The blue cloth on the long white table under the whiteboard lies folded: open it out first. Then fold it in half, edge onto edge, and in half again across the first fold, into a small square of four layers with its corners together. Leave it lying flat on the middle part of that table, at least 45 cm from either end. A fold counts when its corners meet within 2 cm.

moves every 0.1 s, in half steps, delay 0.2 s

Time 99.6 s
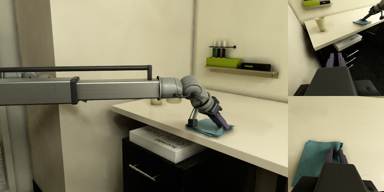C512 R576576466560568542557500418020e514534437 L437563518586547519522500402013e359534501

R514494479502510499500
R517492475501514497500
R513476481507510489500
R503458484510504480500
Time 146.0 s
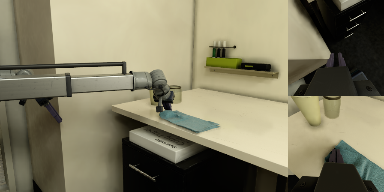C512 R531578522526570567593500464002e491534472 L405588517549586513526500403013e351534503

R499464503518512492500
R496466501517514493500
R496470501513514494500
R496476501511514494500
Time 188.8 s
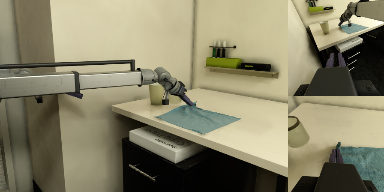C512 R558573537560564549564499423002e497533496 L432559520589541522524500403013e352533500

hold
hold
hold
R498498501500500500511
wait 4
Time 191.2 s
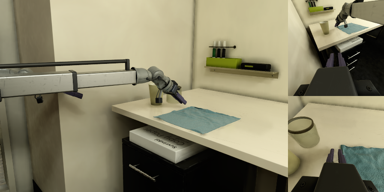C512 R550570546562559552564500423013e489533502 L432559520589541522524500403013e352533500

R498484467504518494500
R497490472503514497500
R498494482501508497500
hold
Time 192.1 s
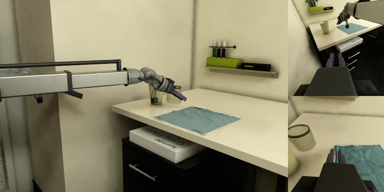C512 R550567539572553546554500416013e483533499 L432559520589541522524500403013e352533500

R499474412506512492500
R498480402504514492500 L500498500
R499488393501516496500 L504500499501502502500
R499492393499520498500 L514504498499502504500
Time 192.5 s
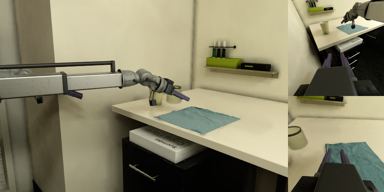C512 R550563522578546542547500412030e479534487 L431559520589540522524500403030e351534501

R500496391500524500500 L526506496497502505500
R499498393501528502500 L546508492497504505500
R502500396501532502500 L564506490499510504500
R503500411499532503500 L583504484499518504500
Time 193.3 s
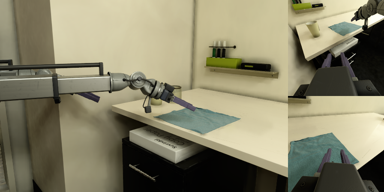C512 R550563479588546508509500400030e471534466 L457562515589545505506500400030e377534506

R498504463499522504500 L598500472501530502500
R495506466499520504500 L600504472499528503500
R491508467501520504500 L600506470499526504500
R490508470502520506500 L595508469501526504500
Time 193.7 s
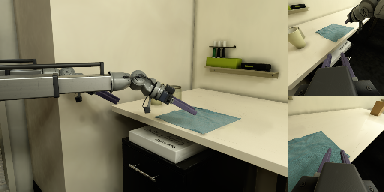C512 R550564472587549495495500400030e472533467 L476563509588547489487500401030e394533510

R491510471500518506500 L593510468502524506500
R492510475501518508500 L593514468502524508500
R493510477501516508500 L586516468503522510500
R493510483502512508500 L575514472503518510500
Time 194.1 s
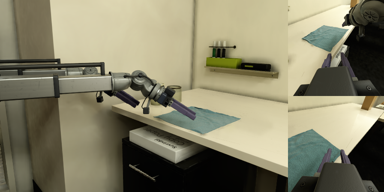C512 R549567465584552484481500402030e472534467 L497565503582550473469500405030e418534514

R491508486502510508500 L563512475502516508500
R493506492502508506500 L548510480504512505500
R494504496501506504500 L539506485504510505500
R495502497501504502500 L520502491
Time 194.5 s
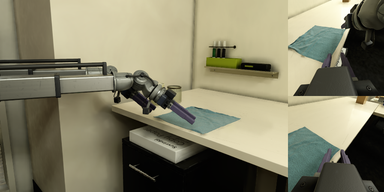C512 R547570462579557477472500404030e474533468 L514569496574557464456500410030e443533514

hold
hold
hold
hold
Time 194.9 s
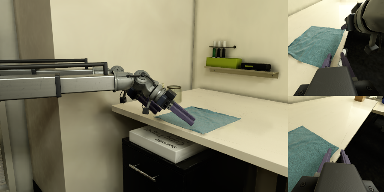C512 R547570461578558476470500405030e475533468 L517570495572558463454500411030e447533514

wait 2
R498498501500500500500 L501498502
R504502505501500502500 L507502508501500502500
R509508510502500506500 L515510514502500506500
R510518511504502511500 L519518519506500511500
R509524510505502515500 L518524517507502515500
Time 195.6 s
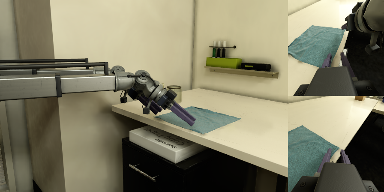C512 R548571462576560476470500405030e476533469 L518571496571560463454500411030e449533515

R506522506504500513500 L510524511507502515500
R501518502504500511500 L504520505506500513500
R496514501503500510500 L498514501505500509500
R496510501502500508500 L497510499504500507500
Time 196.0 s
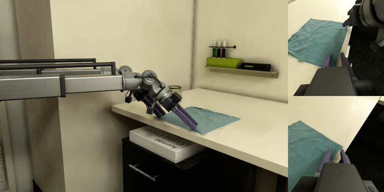C512 R550577464569568478469500405030e482533470 L521577499564568466453500412030e456533516

R498504501
R498500501501500502500
L498498501
hold
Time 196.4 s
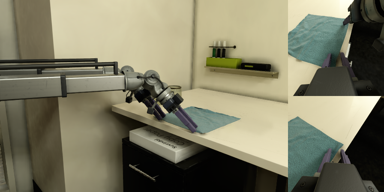C512 R550578464567571479469500405030e484533469 L521578499562571467453500412030e458533515

R498500501500500500497 L498498501500500500497
hold
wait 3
R497500499498500501497 L500498500500500500497
hold
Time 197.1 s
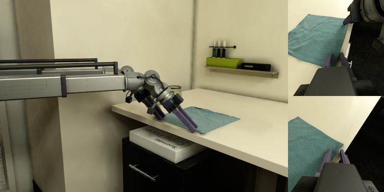C512 R550578464567571479469501405027e484533469 L521578499562571467453500412027e458533515

R499500498498500501497 L500498500500500500497
hold
R499500498500500500497 L498498501500500500497
hold
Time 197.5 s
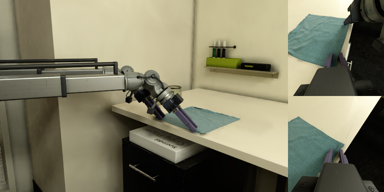C512 R549578464567571479470500405022e484533469 L521578499562571467453500412021e458533515

R499500498498500501497 L500498500500500500497
hold
R497500499498502501497 L500498500500500500497
hold
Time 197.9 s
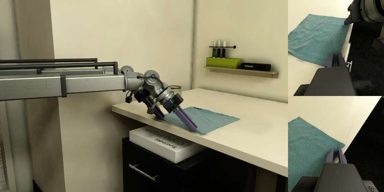C512 R550578464567571479470501405016e484533469 L521578499562571467453500412015e458533515

R500500500500500500497 L498498501500500500497
hold
R499500498500500500497 L500498500500500500497
hold
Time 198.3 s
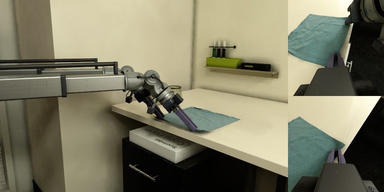C512 R549578464567571479470500405010e484533469 L521578499562571467453500412009e458533515

R499500498498500501497 L498498501500500500497
L498498501
hold
L498500501500500500508
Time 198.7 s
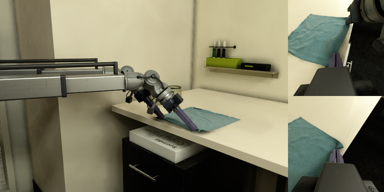C512 R549578464567571479470500405002e484533469 L521578499562571467453500412002e458533515

hold
R499500498500502500508
hold
hold
hold
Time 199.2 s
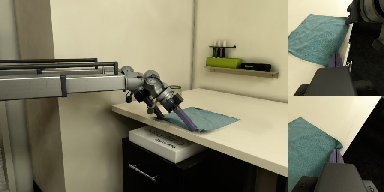C512 R549578464567571479470500405002e484533470 L521578499562571467453500412002e458533515

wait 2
R485490501498500494500 L487490504496500495500
R470480505496500489500 L473480507494500489500
R455474510496500487500 L456474508494500487500
R444474510496500487500 L446474507494500487500
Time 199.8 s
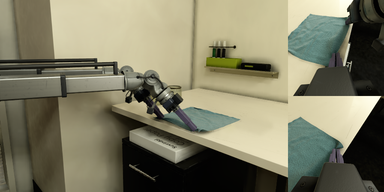C512 R549578464568570479469500405002e482533470 L520578499563570467453500412002e456533515

R437478508497500490500 L437478508495500491500
R431482508497500490500 L433482507495500491500
R432482499497500490500 L432482499495500491500
R432478492497500490500 L430480493495500491500
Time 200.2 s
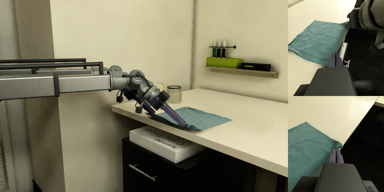C512 R536573466574563477470500405002e464534472 L508573501569563464453500412002e438534518

R437472487496500489500 L435474487494500489500
R442470483496500487500 L442470483494500487500
R451470480496500487500 L452470482494500487500
R460472481496500487500 L460472481494500487500
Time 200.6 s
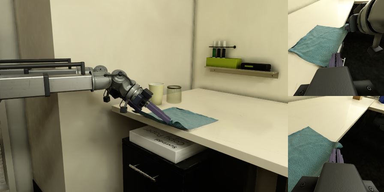C512 R522569465579556475470500405002e448533470 L494569499573556461454500411002e422533517

R470474485496500489500 L470474485494500489500
R477478487497500490500 L476480485495500491500
R487486492 L487486492
hold
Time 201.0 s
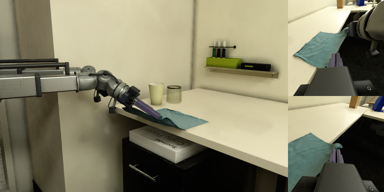C512 R515565461583549474470500405002e440533468 L487564496577549460454500411002e414533515

hold
hold
hold
hold
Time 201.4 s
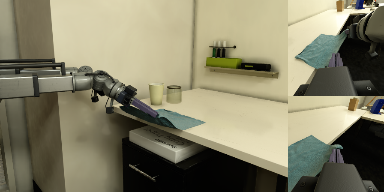C512 R514563460584547474470500405002e438533467 L486563495579546459454500411002e412533515

R509482508498496492500 L509484508496500493500
R521466519495490485500 L520468517494498487500
R535460531494488483500 L535460531493496483500
R549462541496490482500 L546460540493496483500
R560468550497492484500 L558468549493496485500
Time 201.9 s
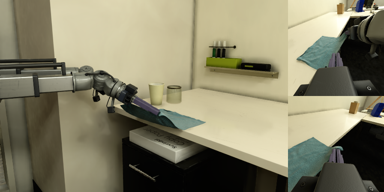C512 R517559463588541476474500403002e439533468 L489559497581541458454500411002e414533518

R566476554497494490500 L563476553495496491500
R568492556 L564492555499498498500
R568508556501500504500 L564508555501498504500
R563526551504504513500 L558526550506496513500
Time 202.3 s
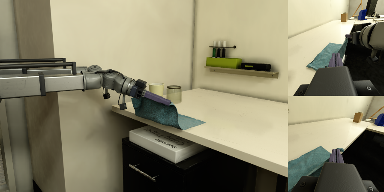C512 R528554472592533480479500402002e447533474 L500554506585532459457500410002e422533525

R558538549504508520500 L555540547509496520500
R550548543506510525500 L549550541512498524500
R543554536507510529500 L541554537513500527500
R531550526507508527500 L529550524512500525500
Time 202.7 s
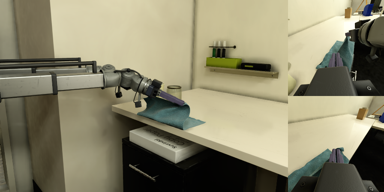C512 R543561484588543478475500403002e468534488 L515560518582542462458500409002e441534534

R521542519508506525500 L518542517510498524500
R512532511506506519500 L510532511508500518500
R506524506505504515500 L507524508507500515500
R501512504503502510500 L503512503505500509500
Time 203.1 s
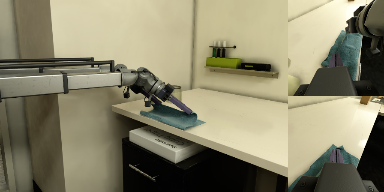C512 R550570489578558476470500405002e478534493 L520570522574557466459500409002e450534536

hold
L496496501
hold
hold
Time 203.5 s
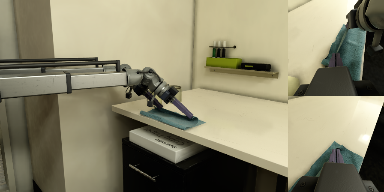C512 R551574490573564476469500405002e482534494 L522574523570564468458500409002e454534536

hold
R500494500500500500511 L498496501500500500512
hold
hold
R497496499
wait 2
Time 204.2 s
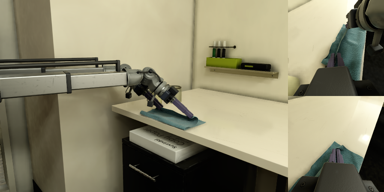C512 R551574490573564476469500405002e483534494 L522574523570564468458500409013e454534536

hold
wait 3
R501498504501500502500 L501498502501496502500
R507504508501500504500 L506504506502488506500
R514506512502500506500 L514508512502480508500
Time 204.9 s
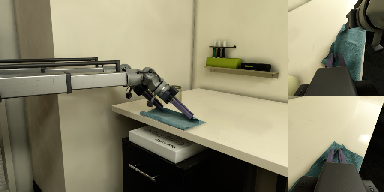C512 R551574490573564476469500405013e483534494 L522574524570564469459500409014e454534536

R518506515502500506500 L518506517502474506500
R520502517501500504500 L518502517501468504500
R520500517 L518500517501464502500
R519498513501500502500 L514498518501464502500
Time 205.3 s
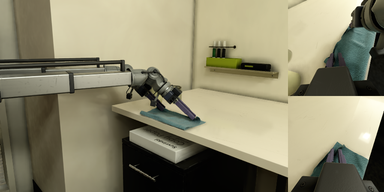C512 R554576493570567476468500405013e487534496 L525576527571567480474499404014e456534533

R516496512 L510496518502464499500
R514496510 L506494513502464499500
R512494511 L503494510500464500500
R511490509499500496500 L504492511499474498500
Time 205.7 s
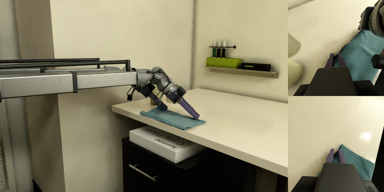C512 R559577496570568477468500405013e492534499 L528576530574568500500500400014e458534526

R509482510498500492500 L505484509500494494500
R505474509496500489500 L504476507501512489500
R500468506495500485500 L502470506501524485500
R490470501496498487500 L495468497501524483500
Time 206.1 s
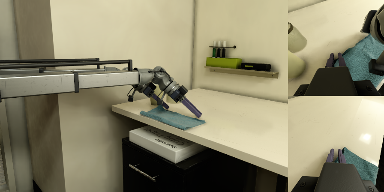C512 R561575498572565476468500405013e494534501 L530575532575565509512500401014e458534521

R475476495499494490500 L480468492501516485500
R467484490500492494500 L470474485500508487500
R463490484499490496500 L465482482
R472494486 L472490486
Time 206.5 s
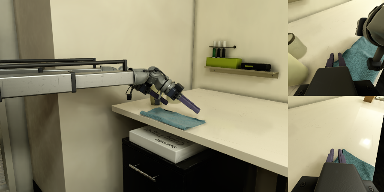C512 R559570497578558476471500404013e489534501 L528569531582557498498500400014e453534526

R485496492500496500500 L487494492499500498500
R496496499
hold
hold
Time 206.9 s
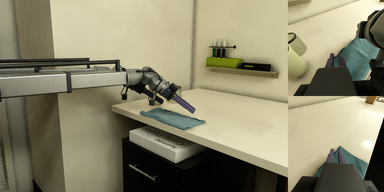C512 R554570495579558480475500403013e482533497 L523568529584555498498500400014e447533524

R494506502502508506500 L485490505501496496500
R490516503504514511500 L470484512500492494500
R490526503506514517500 L454482513501490491500
R495530497506508519500 L449480510501490491500
R507524489505504515500 L445482505499490492500
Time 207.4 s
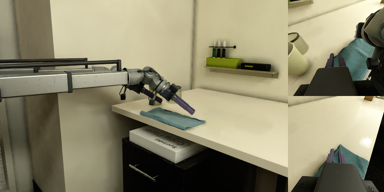C512 R553573496575562476469500405013e485533500 L520567530585552501501500400014e440533524

R519514481503502510500 L446484503500490494500
R530504476502500506500 L447488498501492496500
R536500469 L446488496501494496500
R537498471 L446490496501494496500
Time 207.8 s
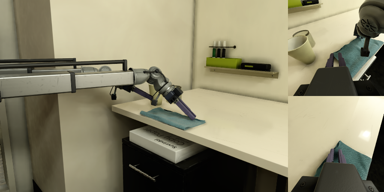C512 R555577494568569476466500406013e490533498 L510564532587548506507500400014e431533521

R537496471 L444490497501494496500
R528492476499498496500 L434490492501494496500
R519486481498496494500 L420490486501492496500
R510474486496490487500 L405490480501492496500
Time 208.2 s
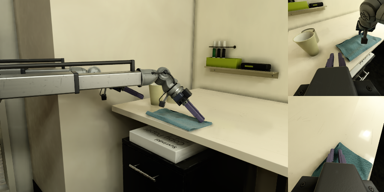C512 R564578487567570476467500406013e499533491 L497562531589545511513500401014e415533517

R505462488494486481500 L398490476501492496500
R494462494496482480500 L394490478
R482468497497476484500 L393492480501496497500
R465472503498470486500 L392492484501494497500
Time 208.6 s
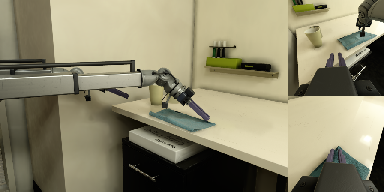C512 R566574484574564479473500404013e496533488 L480561527589543516518500402014e400533512

R451478505499468490500 L395492486499494498500
R444486503500468494500 L393494488499496498500
R448494502499472498500 L400496488499496498500
R454502500499478503500 L410496487
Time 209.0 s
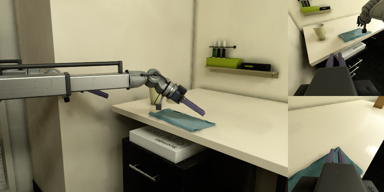C512 R558568485583555496496500400013e481533477 L454559523589541520521500402014e372533505

R461506502499482504500 L423498489
R467510502500486506500 L438498491500498500500
R473510500500490506500 L451498493
R485506501499494504500 L473498494
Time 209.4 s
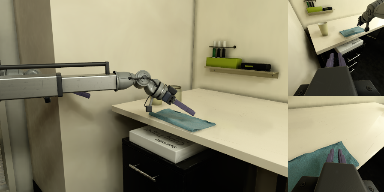C512 R550569485582556508510500401013e475533471 L438559521589540521523500403014e358533502

hold
R500500500
hold
hold
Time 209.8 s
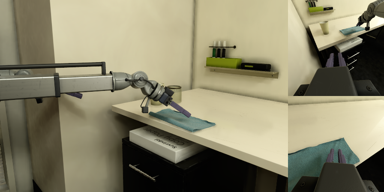C512 R547571485580559512515500401013e473533469 L431559520589540522524500403014e351533500

hold
R498498501500500500523
hold
hold
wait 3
